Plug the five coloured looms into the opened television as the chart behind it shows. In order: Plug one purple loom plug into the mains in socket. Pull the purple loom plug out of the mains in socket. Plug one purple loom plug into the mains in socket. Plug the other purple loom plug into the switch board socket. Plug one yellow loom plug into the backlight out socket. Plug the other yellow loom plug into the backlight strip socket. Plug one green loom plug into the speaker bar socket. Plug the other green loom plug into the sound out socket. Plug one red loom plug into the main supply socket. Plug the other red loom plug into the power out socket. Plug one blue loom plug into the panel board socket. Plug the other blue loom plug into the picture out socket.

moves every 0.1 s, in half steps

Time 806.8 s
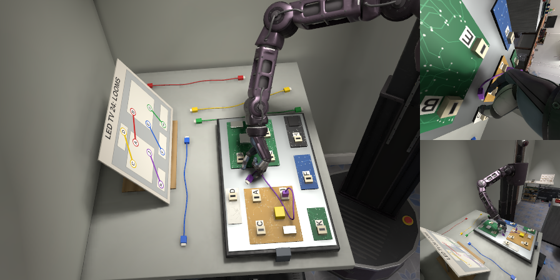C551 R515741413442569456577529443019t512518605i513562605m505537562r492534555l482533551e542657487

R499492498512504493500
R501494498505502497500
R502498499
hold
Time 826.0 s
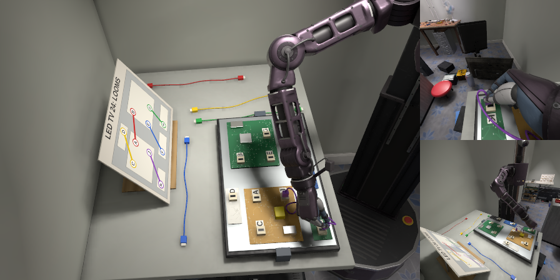C551 R563733365562577484459515410000t512538605i514551606m506538554r491536548l482535543e538652442

R501504504499536502500
R501502502499528502500
R501500502499518502500
hold
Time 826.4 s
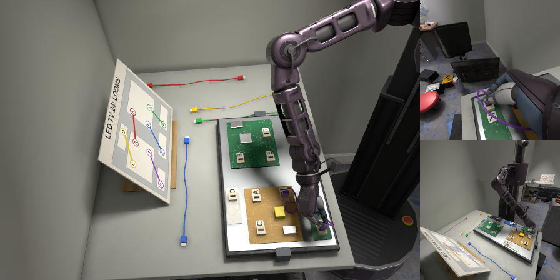C551 R562734365557577472441514420000t512538605i514551606m506538554r491536548l482535543e538648439

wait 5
R504500501
hold
R504498499
R504498499
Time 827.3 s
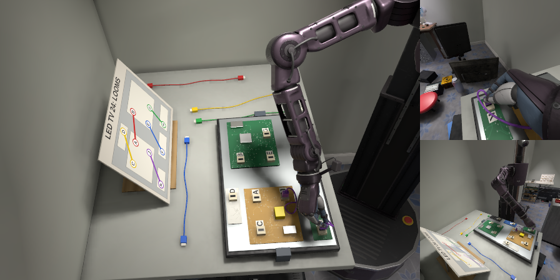C551 R562733365557577471441514421000t512538605i514551606m506538554r491536548l482535543e538648439

hold
hold
hold
R502500501e500508508
R504502501e500514513
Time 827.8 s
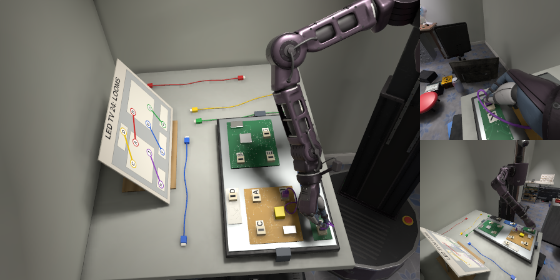C551 R563734365557577471441514421000t512538605i514551606m506538554r491536548l482535543e538649440

R503504503e500514513
R502506501e501510504
R502508501e501510502
R502508499e501508502
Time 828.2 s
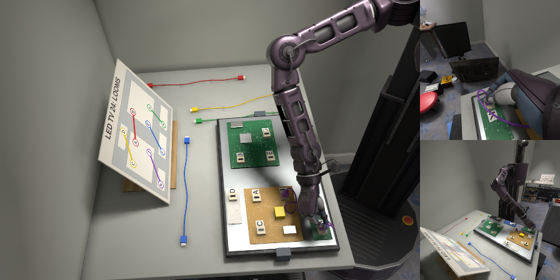C551 R563735365557577471441514421000t512538605i514551606m506538554r491536548l482535543e538651441

R502506501e502512509
R502506501t502513495i501488496
R501506502t502516494i501486495m500500499
R504506501t502518493i502484494
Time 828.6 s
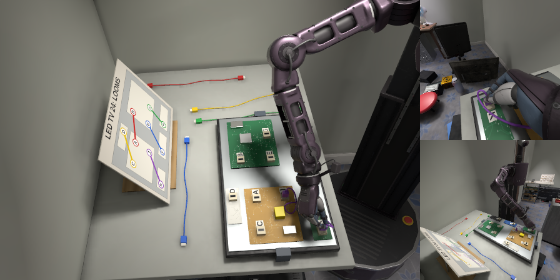C551 R562735365557577471441514421000t512538605i513551605m506538553r491536548l482535543e538652442

Rt503519492i503482493
Rt503521491i503481492
Rt502522491i502480492
Rl500500499
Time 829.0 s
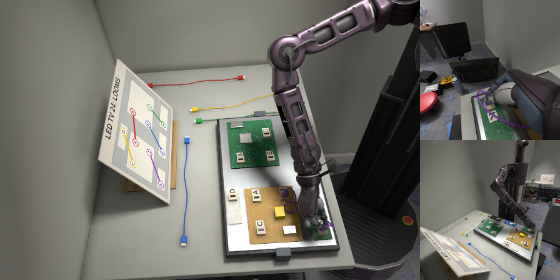C551 R563736365557577471441513421000t512539605i514551606m506538553r491536548l482535543e538652442

hold
Rt502522490
hold
R502504501i502479491
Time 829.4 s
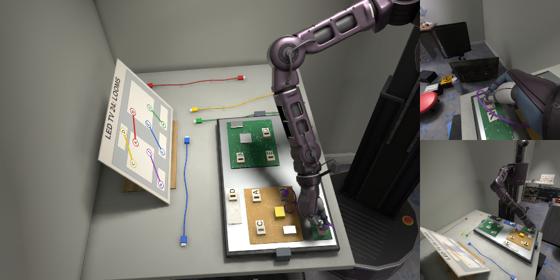C551 R563736365557577471441514421000t513539605i515551606m506538553r491536547l482535542e538653442

Rt502522490
R502506501501500502500
R501508502505500510500i504480492
R503508505509500519500e501480475
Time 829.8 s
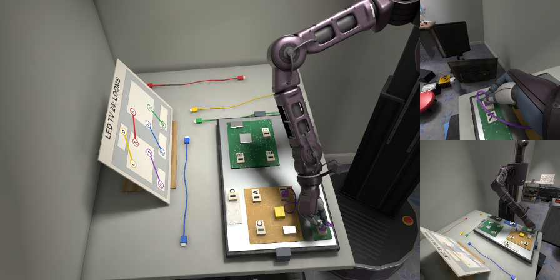C551 R562736365553580472440512421000t512539605i513551606m506538553r491536547l482535542e539651441

R505508504513498527500e504474466
R505508504517498534500e508474459
R506508502518496539500e511476455
R506508502517496534500e511484464
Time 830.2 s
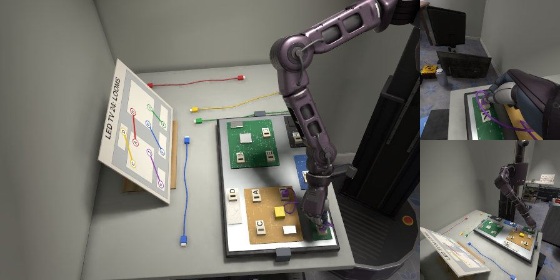C551 R562736365533592480440505420000t512539605i514551606m506538553r491536547l482535542e540646433

R504508501513498527500e511494472
R501508502509500517500e508498481
hold
R499508502503500503500
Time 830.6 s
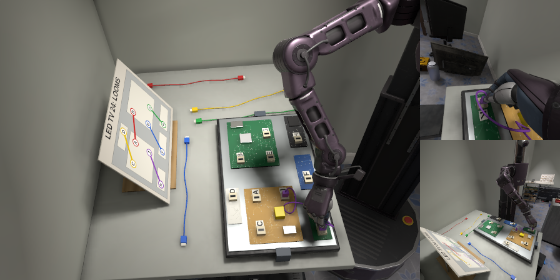C551 R563736365524596485440502420000t512539605i514551606m506538553r491536547l482535542e541644429

hold
hold
hold
R499510502
R501514502e500514506
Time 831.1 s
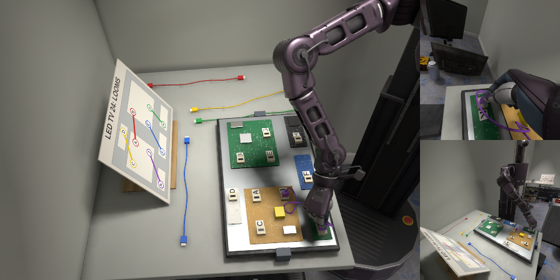C551 R563736365524596485440502420000t512539605i514551606m506538553r491536547l482535542e541644429

R501516504e498518512
R501518504e502524509
R501520504e502522507
Re503522505
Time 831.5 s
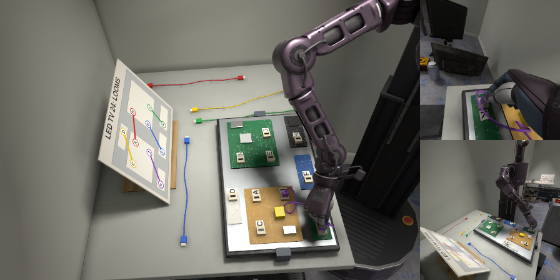C551 R563736365524596485440502420000t512539605i514551606m506538553r491536547l482535542e541647431

hold
hold
hold
hold
hold
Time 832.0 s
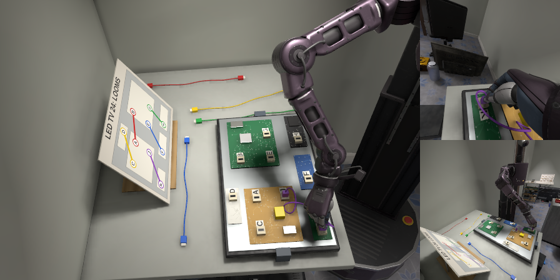C551 R563736365524596484440502420000t512539605i514551606m506538553r491536547l482535542e541647432

R499520504
R498522506e502520507
R499520504e501522511
R498522506e502520509
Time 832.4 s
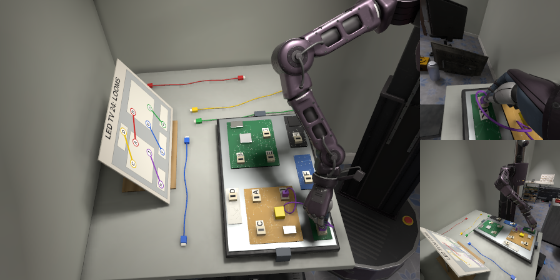C551 R563737365524596484440502420000t512539605i514551606m506538553r491536547l482535542e540649433

Re502520507
R498524506
hold
hold
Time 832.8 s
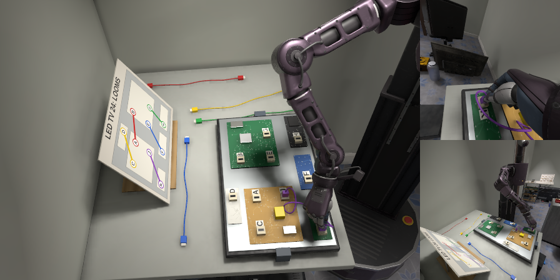C551 R563737366524596484440502420000t513539605i514551606m506538553r491536547l482535542e540650434

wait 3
R499526504
R499528504
hold
hold
R499522504
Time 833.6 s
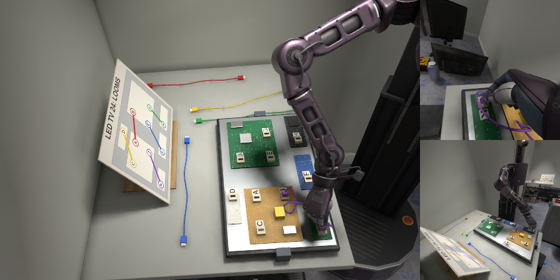C551 R563737365524596484440502420000t513539605i514551606m506538553r491536547l482535542e540650434

R499516502
R499510502
R500504500
R498500499
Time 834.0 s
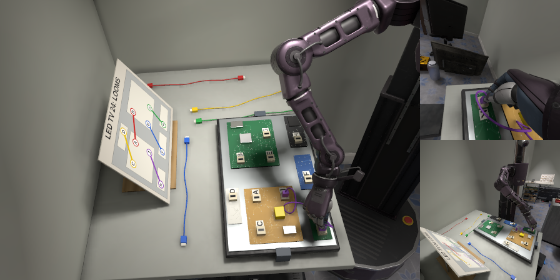C551 R562737365524596485440503420000t512539605i514551606m506538553r491536547l482535542e540650434

R500496500
hold
hold
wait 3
Rt503519492i503482492m500500501l500500501
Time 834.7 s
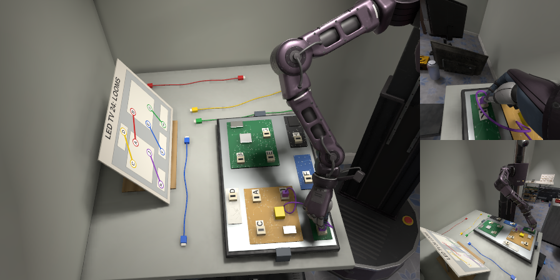C551 R562737365524596486440503420000t512539605i514551606m506538553r491536547l482535542e540649434

Rt501506497i501490496m500500502r500500501
Rt500490500i499500499m500499505r500498505l501498504
Rt498485500i496504500m500499506r501498507l501498506
R502498501t500484499i498505500m500500505
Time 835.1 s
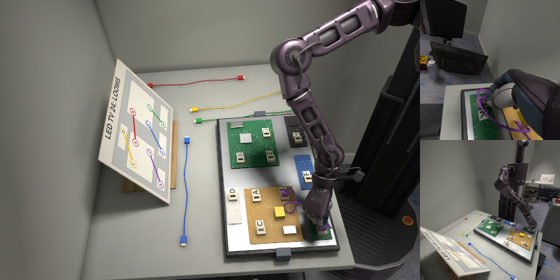C551 R562737365524596486440503420000t513532605i514552605m506537557r491534551l482533546e540649434

Rt500490499i498504500r500500504
Rt500496500i499502500m500500502
Rl500500501
Rt500501500m500500502
Rt500501500i500499500
R502498501
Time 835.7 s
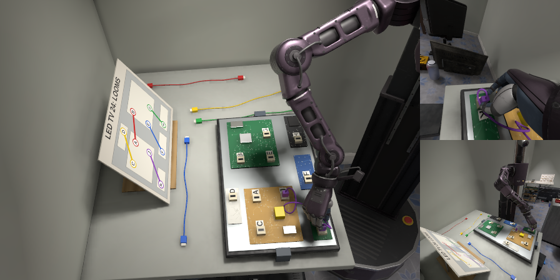C551 R562737365524596486440503420011t513523604i512556605m506537561r491534555l482533550e540649434

R502494501m500499501e498502508
R502486501e495502515
R504472501e493494517
R504452501e490474514
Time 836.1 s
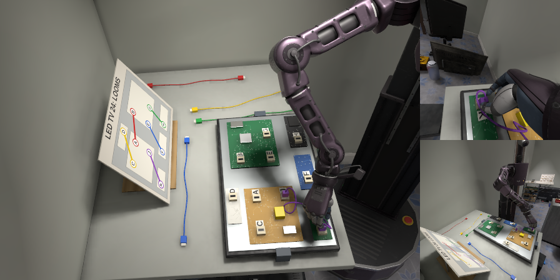C551 R562734365524596486440503420010t513523605i512555605m506536562r491534555l482533550e539649436

R502430499e486452512
R501418504e484440518
R500414513498502499500e486444527
R498424529496506499500e484458547
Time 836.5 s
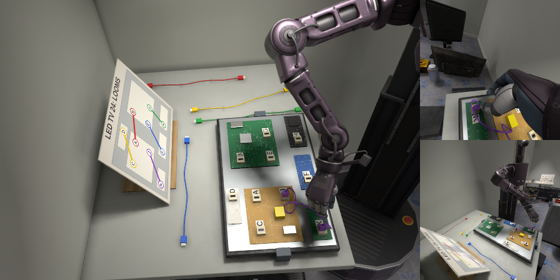C551 R562718366524596485440502420010t513523605i512555605m506536562r491534555l482533550e536638440

R496442549492510498500e484478566
R490472574489514497500e484502593
R486496594485520493500e491522614
R485516611485524489500e500532632
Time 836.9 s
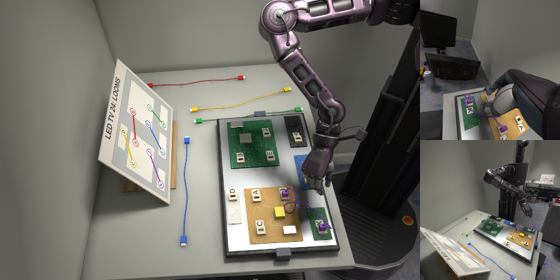C551 R560711380524594475432498427010t513523605i512555605m506536562r491534555l482533550e533637458

R486522617484528485500e512526633
R487524613487530481500
R487526611490532476500
R488526607494532471500
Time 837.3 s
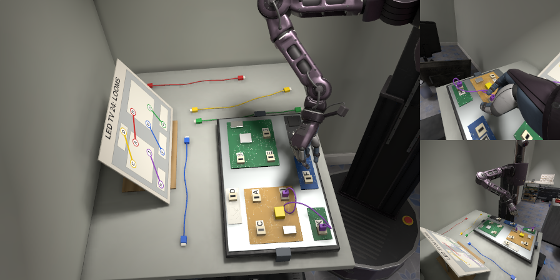C551 R556715403529587461418502443010t513523605i512555605m506536562r491534555l482533550e537641484

R490524603499532470500
R492524602505534468500
R493524600509534469500
R494522596513532471500
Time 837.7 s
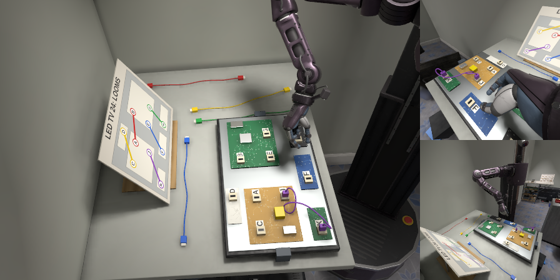C551 R554720424537581454409522464010t513523605i513555605m506536562r491534555l482533550e544637502

R495522599517530470500
R495520599519530470500
R497520599523530473500
R497520599526530476500
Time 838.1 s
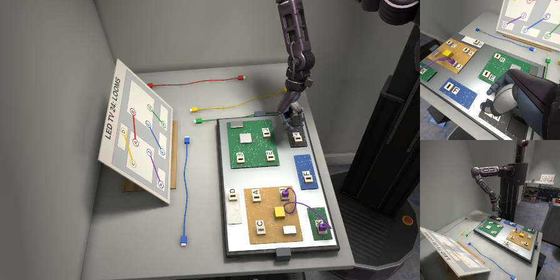C551 R553724445544578456411544489010t513523605i512555605m506536562r491534555l482533550e552631512

R497520601530530478500
R497518599531528480500
R500518598532528483500
R501518594534528485500
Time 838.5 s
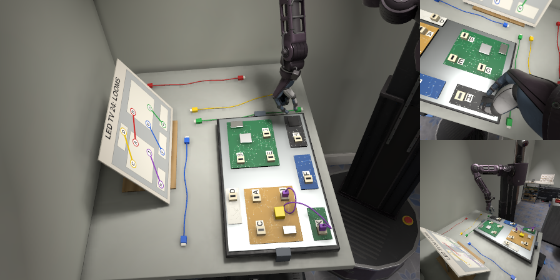C551 R552728467547580463419555517010t513523605i512555605m506536562r491534555l482533550e555624515

R502516590536528486500
R502516584535528488500
R503516580536528490500
R505516575538528493500
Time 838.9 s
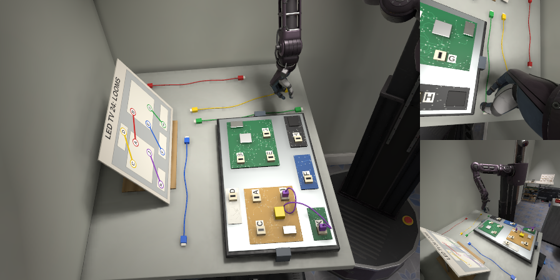C551 R552732485547584473430554547010t513523605i512555605m506536562r491534555l482533550e554621514

R504514568538526493500
R504514562538526493500
R504514557540526493500
R505514554540526493500
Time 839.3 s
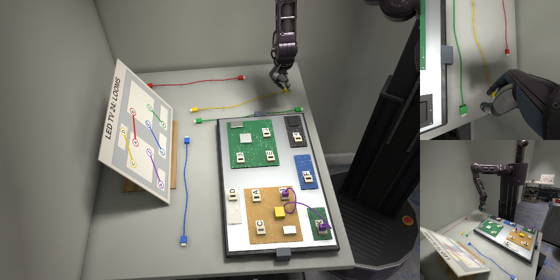C551 R553735500548587487444541572010t513523605i512555605m506536562r491534555l482533550e552624512

R506514550540524493500
R506514548540524493500
R508514544540524493500
R507518540538522493500
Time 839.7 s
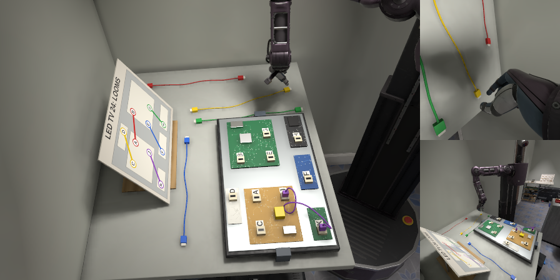C551 R554738511551586503461521589010t513523605i512555605m506536562r491534555l482533550e548631508

R506524535536520492500
R504528528529516494500
R502528520520512496500
R502526513513506498500
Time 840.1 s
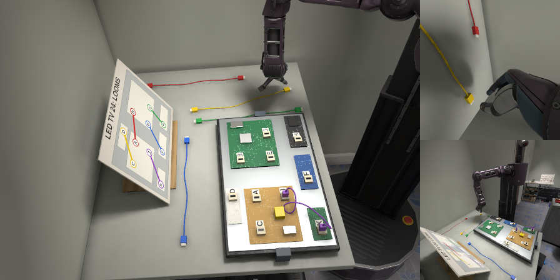C551 R555743517556582513472503596010t513523605i513555605m506536562r491534555l482533550e545641502

R503522505507502498500
R502514501
R502506499
hold
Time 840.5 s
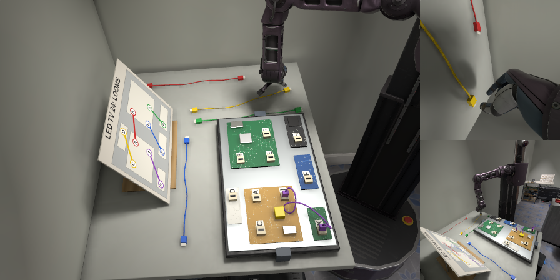C551 R555747518557581515474501596010t513523605i512555605m506536562r491534555l482533550e544644500

hold
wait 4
R499498498
hold
hold
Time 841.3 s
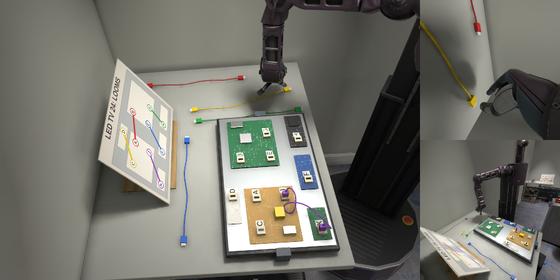C551 R555747518557581515473501596010t513523605i513555605m506536562r491534555l482533550e544644500

hold
R501506498
R499516498503500497500
R499528496504500495500
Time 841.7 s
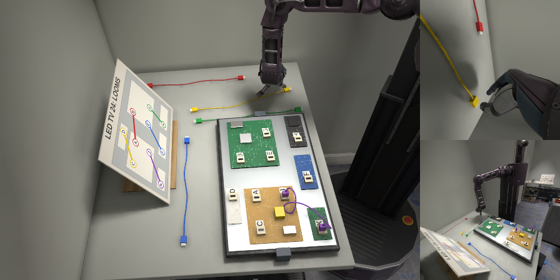C551 R555749518558580516473500596010t513523605i513555605m506536562r491534555l482533550e544646499

R499536496504500493500
R499538498502500494500
R499536498502500494500
R501524498
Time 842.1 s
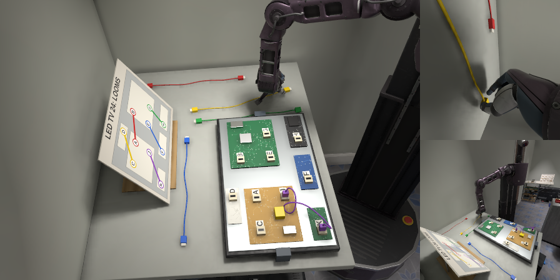C551 R554757518562577517474500596010t513523605i513555605m506536562r491534555l482533550e544655494

R501512498
hold
hold
R502500499
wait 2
R501498498t501500500
hold
R501496498
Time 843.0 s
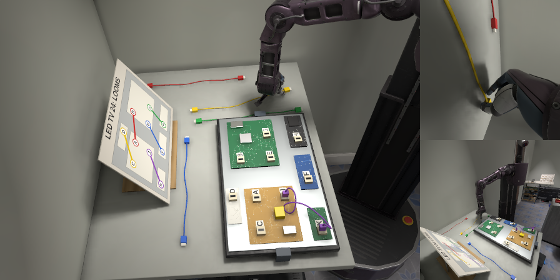C551 R554757518562577517473500596010t513523604i512555605m506536562r491534555l482533550e544656493

hold
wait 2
Rt500505500i501495500
hold
Rt500505500i501494500
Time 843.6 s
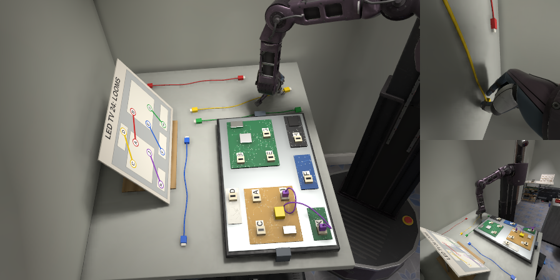C551 R554757518562577517473500596005t513526605i513552606m506536562r491534555l482533550e544656493

R502500499t500505500i501494500
Rt499504500i500495500
Rt499504500i500494500
Rt500505500i501494499
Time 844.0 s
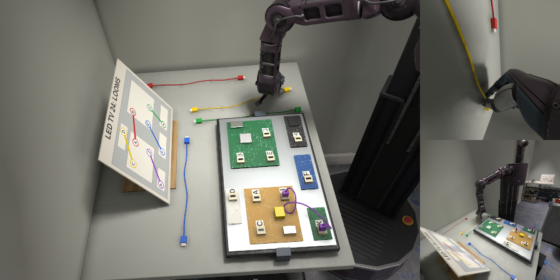C551 R554757518562577517473500596000t512531605i514546606m506536562r491534555l482533550e544656493

Rt500505500i501494499
Rt500506499i501494498
Rt500507499i501493498
Rt500508498i501494498
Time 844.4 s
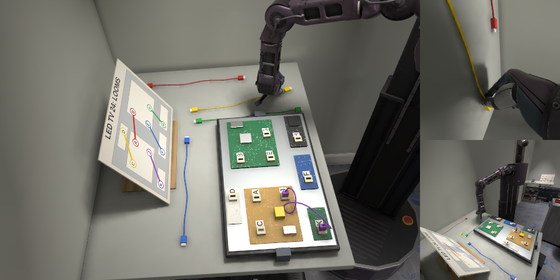C551 R554757518562577517473500596000t513532606i514544606m506536562r491534555l482533550e544656493

Rt501514496i502488496m500500499r500500499l500500499
Rt502520492i504480492m500500497r500500497l501500498
Rt502522490i504478490
Rm500500497l501500498
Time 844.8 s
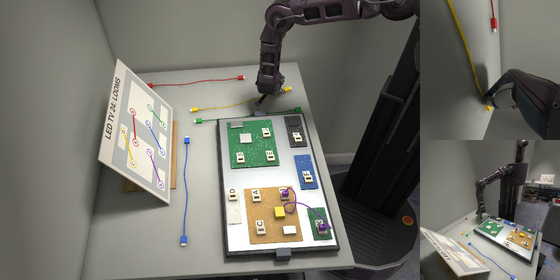C551 R554757518562577517474500596000t513533606i514545606m506536560r491534553l482533548e544656493

Rt502522491m500500497r500500498l501500498
Rr500500498
Rm500500497r500500498l500500498
Rr500500498l500500498
R501498498m500500497r500500498
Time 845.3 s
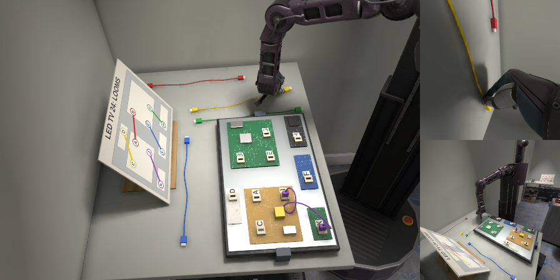C551 R554757518562577517474500596000t513533605i514545606m506536556r492534551l482533545e544656493

R501492498r500500498l500501498
R502484499r500501498
R502472499m500501499
R502462499l500501499
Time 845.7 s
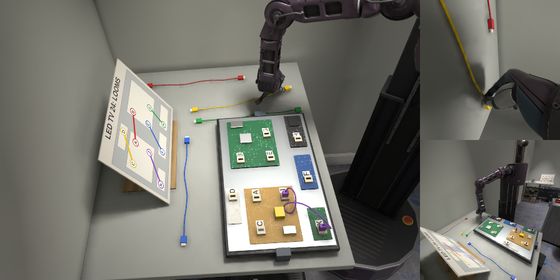C551 R554754518562577517473500596000t513533605i514545606m506537554r492534548l482534544e544654495

R501454498m500501499r500501499
R501456498
R501466498
R502478499r500501499
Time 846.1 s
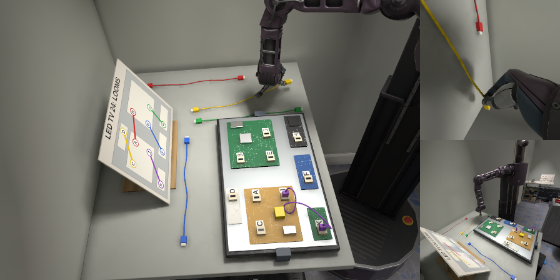C551 R554746518562577517473500596000t513533605i514545606m506538553r492535548l482535543e544646499

R502488499
hold
hold
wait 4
R501496498
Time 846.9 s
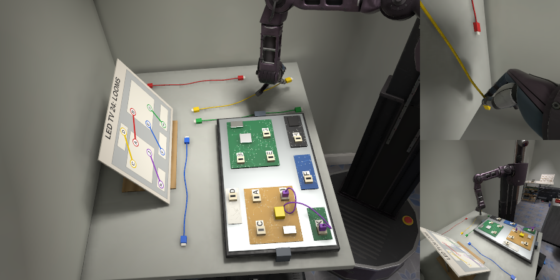C551 R554745518562577517473500596000t513533605i514545606m506538553r492536547l482535543e544645499

R501484498e499486498
R501468498e499468496
R502452499e499454498
R502444499e501446502
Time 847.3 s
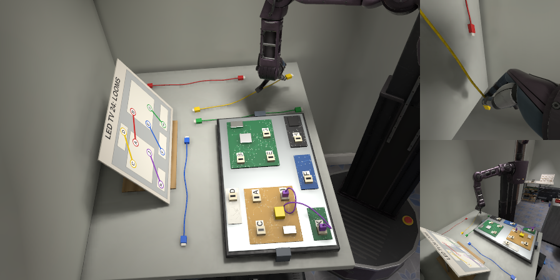C551 R554739518562577517473500596000t513533605i514545606m506538553r492536547l482535543e544639499

R501444498e501446504
R501450498e499454502
R501458498e500460500
R501460498e500462500
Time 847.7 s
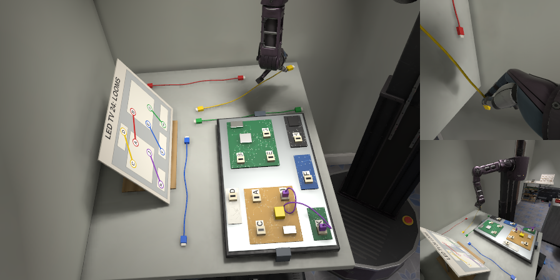C551 R554728518562577517473500596000t513533605i514545606m506538553r492536547l482535543e544628500

R502462499e501464498
R503462497e499464496
R502470499e498470491
R501482498
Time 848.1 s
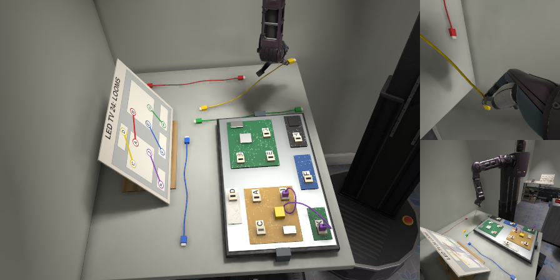C551 R554721518562577517474500596000t513533605i514545606m506538553r492536547l482535543e544621499

hold
hold
hold
hold
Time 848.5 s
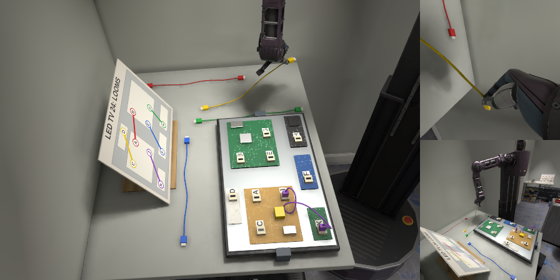C551 R554721518562577517473500596000t513533605i514545606m506538553r492536547l482535543e544620499

R501490496498498501500
R500478494493496504500
R498458491486492506500
R497440489481488509500
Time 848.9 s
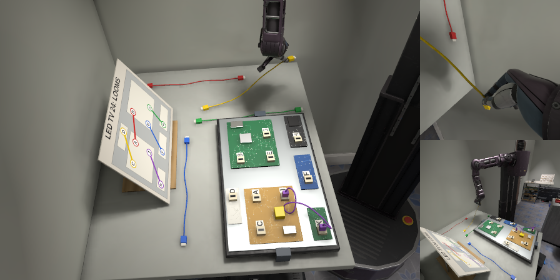C551 R554716517559579515471504595000t513533605i514545606m506538553r492536547l482535543e545615502

R496416484472484510500
R496398480467480511500e561390569
R494384477464474510500
R493378475462472509500
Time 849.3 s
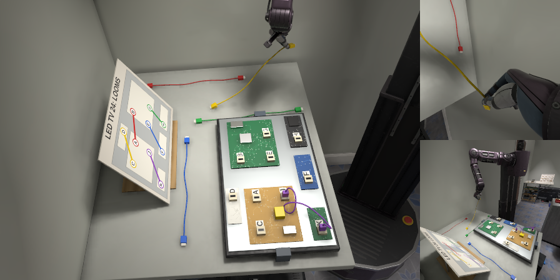C551 R552697513552585505456522587000t513533605i514545606m506538553r492536547l482535543e556593515

R486376469462470507500
R482382461465470506500
R476396449470468503500
R467410436472468502500e552458507
